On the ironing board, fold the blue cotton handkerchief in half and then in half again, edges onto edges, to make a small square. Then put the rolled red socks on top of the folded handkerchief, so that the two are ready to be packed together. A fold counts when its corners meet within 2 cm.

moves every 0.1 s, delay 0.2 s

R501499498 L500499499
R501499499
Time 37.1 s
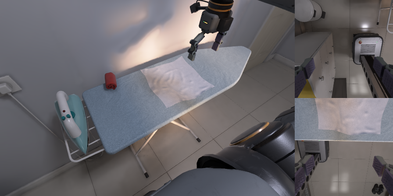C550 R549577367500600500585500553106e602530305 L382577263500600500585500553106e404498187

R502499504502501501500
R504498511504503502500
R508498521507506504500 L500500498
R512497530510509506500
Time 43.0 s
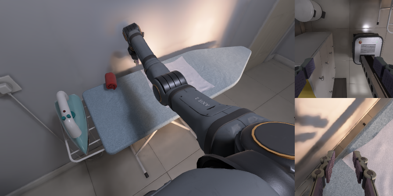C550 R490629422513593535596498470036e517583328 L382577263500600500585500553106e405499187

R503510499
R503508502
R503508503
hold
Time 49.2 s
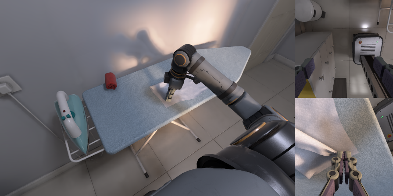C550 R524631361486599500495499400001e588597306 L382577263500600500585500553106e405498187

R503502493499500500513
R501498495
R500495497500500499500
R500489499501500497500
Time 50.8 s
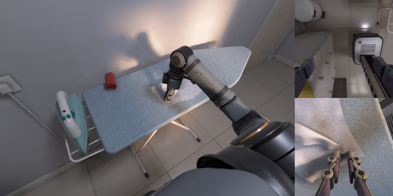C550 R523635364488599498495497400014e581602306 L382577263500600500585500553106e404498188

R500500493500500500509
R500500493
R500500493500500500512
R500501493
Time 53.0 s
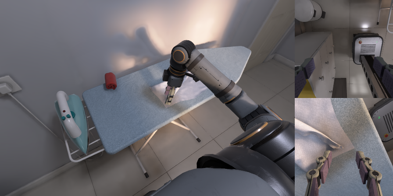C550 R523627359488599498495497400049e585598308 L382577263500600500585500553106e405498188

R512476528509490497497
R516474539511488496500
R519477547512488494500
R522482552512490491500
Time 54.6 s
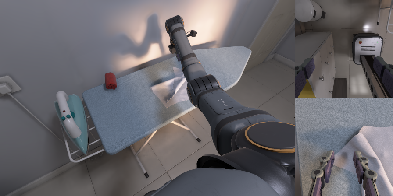C550 R547623421536591520543503410038e545588331 L382577263500600500585500553106e405498187

hold
R500500500501499499500
hold
hold
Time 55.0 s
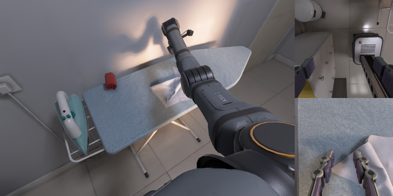C550 R548625426542588520546498411038e539581334 L382577263500600500585500553106e405499187

R496500499502499498500
R490501500503499495497
R482504502505498491500
R476507503506498489500
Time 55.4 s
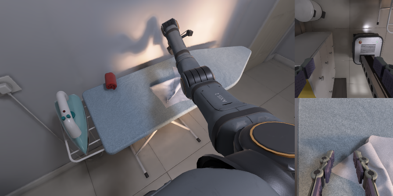C550 R548626426543588521547498412038e539581334 L382577263500600500585500553106e405498187

R476511504506497489500
R480515502505497491500
R489517501
R496517499502499498500
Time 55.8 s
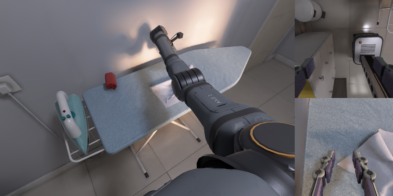C550 R540629427553580528549498413035e532582333 L382577263500600500585500553106e405498187

R500513498
R501510498
R501506498
R501503498500500500493
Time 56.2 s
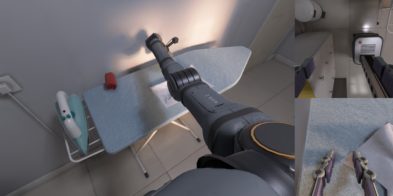C550 R538635428555578530550498413035e528581332 L382577263500600500585500553106e405498187

R502503497
R503503495500500501486
R504503494
R503503494500500501490
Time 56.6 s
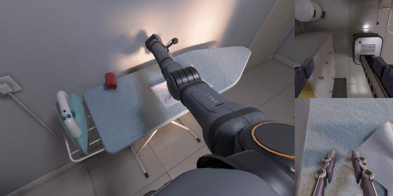C550 R538635428556577530550498413027e528581333 L382577263500600500585500553106e405498188

R504503493499500500490
R504503493499500500492
R503503494
R503503494500500501495
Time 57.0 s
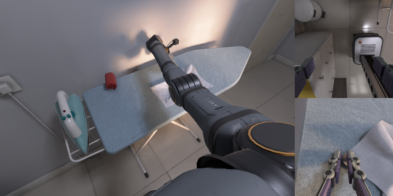C550 R539635426556577531550498413009e530586331 L382577263500600500585500553106e405498188

R503503493
R504502492
hold
hold
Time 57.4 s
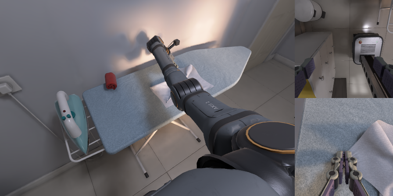C550 R540635425555577531550499414002e532590329 L382577263500600500585500553106e405498187

hold
hold
R505496495498499501500
R508488492496497503500
R515476488494494505500
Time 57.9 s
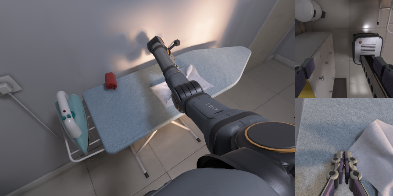C550 R540635424555577531550499414001e533591328 L382577263500600500585500553106e405498187

R520467483492492507500
R526468478489488509500
R528473475486485511500
R532481473483482513500
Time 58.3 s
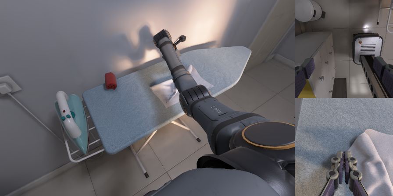C550 R545627419548583529557496418001e540595326 L382577263500600500585500553106e405498187

R534486471482480514500
R538491469481480514500
R540496469482480514500
R541503470482480514500
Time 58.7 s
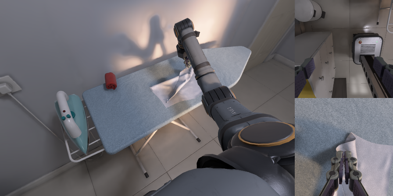C550 R555621411530593521574491433001e558595325 L382577263501600500585500553106e405499187

R541509471482480514500
R540514474483482513500
R537516477486485511500
R530515482490489509500
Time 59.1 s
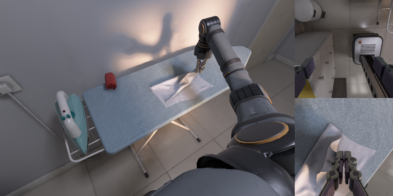C550 R569623401511599505589493455001e578588321 L382577263500600500585500553106e404498187

R521511487493492506500
R512505492
R504502495498498501500
hold
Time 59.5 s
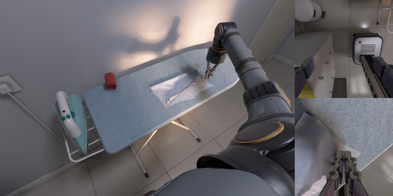C550 R579628395501600494595497468001e585583319 L382577263500600500585500553106e404498187

hold
R500498499
hold
hold
hold
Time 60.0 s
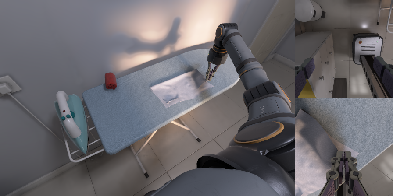C550 R580629395500600493595497469001e586583319 L382577263500600500585500553106e404498187

hold
R499499498
hold
hold
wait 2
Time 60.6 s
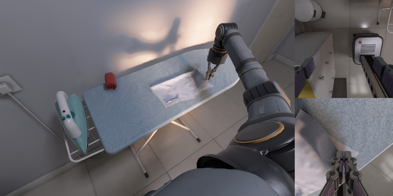C550 R580629395500600493595497469001e585583319 L382577263500600500585500553106e404498187

R504504496
R507510494
R510515492
R511514492500500500510
R509509494500500500508
R506503496500500500512
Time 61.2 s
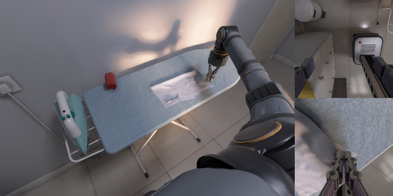C550 R581632394500600493595497469001e587583317 L382577263500600500585500553106e404498187

R503497497
R502494498
R499488498
R495485498
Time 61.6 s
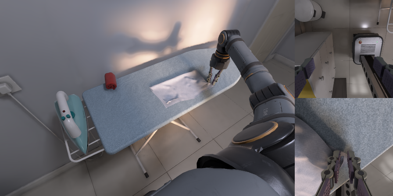C550 R584635393500600492595497469014e589583316 L382577263500600500585500553106e404498187

R488486497
R482493497
R481502497
R485509497
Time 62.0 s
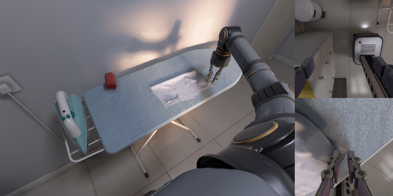C550 R583630392500600492595497469014e590581316 L382577263500600500585500553106e404498187

R492513498
R498513498
R500509498
R501503498500500500509
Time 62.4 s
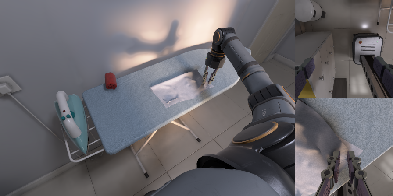C550 R577633392501600492595497469014e588584316 L382577263500600500585500553106e405498187

R502500498
R504499497500500500517
R505499497
R505500497500500500516
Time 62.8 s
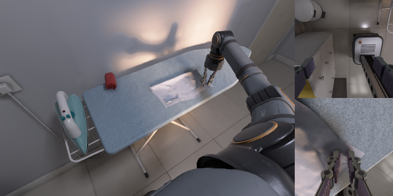C550 R577635392500600492595497469014e588585316 L382577263500600500585500553106e404498187

R505500497
R506500497500500500512
R506500496
R506500497
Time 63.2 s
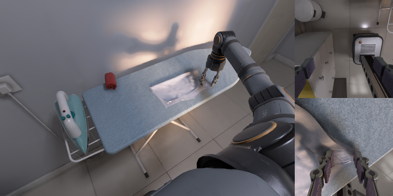C550 R579635391500600492595497469040e589584315 L382577263500600500585500553106e404498188

hold
R502499498
R501495498
R501491498
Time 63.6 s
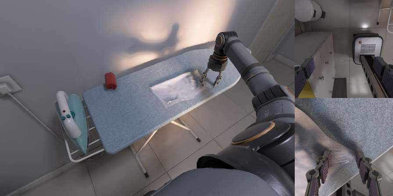C550 R581635391500600492595497469049e591583314 L382577263500600500585500553106e404498188

R500484498
R500480498
R500480499
R500485498
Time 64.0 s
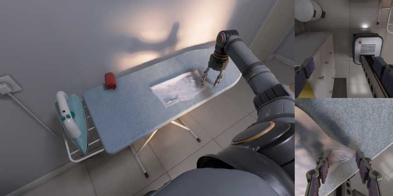C550 R581633390500600492595497469049e591582314 L382577263500600500585500553106e404498187

R500491499
hold
hold
hold
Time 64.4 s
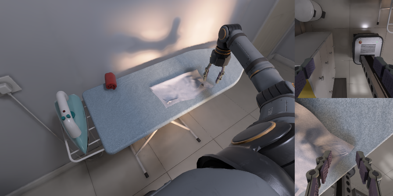C550 R581628391500600492595497469049e592580315 L382577263500600500585500553106e404498187

R499498497500496500500
R497498496500491500495
R496498495500484500500
R494499494500479500491
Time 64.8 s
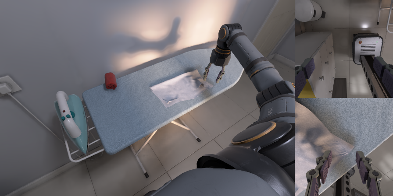C550 R581628390501600492596497471049e592580315 L382577263500600500585500553106e404498187

R493499493499473500500
R492499493499469500496
R491499492498467500500
R491499492498467500496
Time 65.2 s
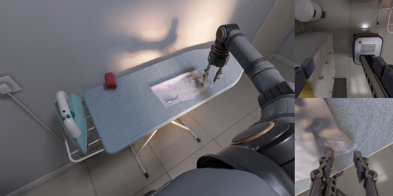C550 R579628389503600492600497497038e593579314 L382577263500600500585500553106e404498187

R492500493499468500500
R494501494499471500500
R495504495499478500500
R496507495499485500500
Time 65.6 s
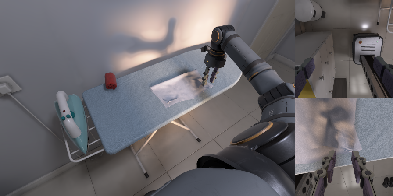C550 R576628387506599492593497536031e593580313 L382577263500600500585500553106e404498187

R497512496500492500500
R498515497
R499515498
R500512499
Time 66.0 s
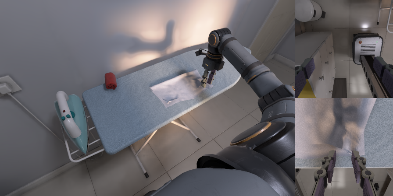C550 R575631386508599492585497552031e594581312 L382577263500600500585500553106e404498187

R500507499
R500502498500500500503
R501500499
R502500499500500500506
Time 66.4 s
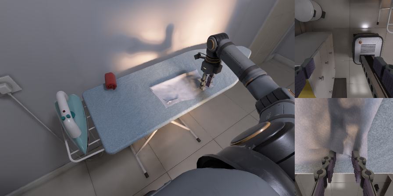C550 R575635386508599493585497553031e593584312 L382577263500600500585500553106e404498187

R503500500
R502500500
hold
hold
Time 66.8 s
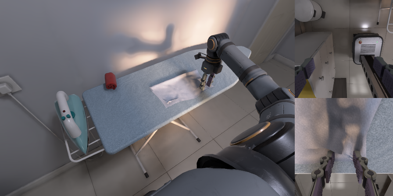C550 R575635386508599492585497553037e593584312 L382577263500600500585500553106e404498188

hold
R500500498500500500490
R499500498500500500490
R499500498500500501490
R499500498499500502500
hold
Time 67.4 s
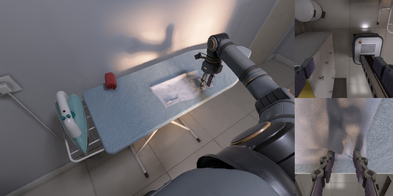C550 R575635386507599492585498553037e593584312 L382577263500600500585500553106e404498188

R501501499499500501508
R502501499
R502501500500500500512
R503501500
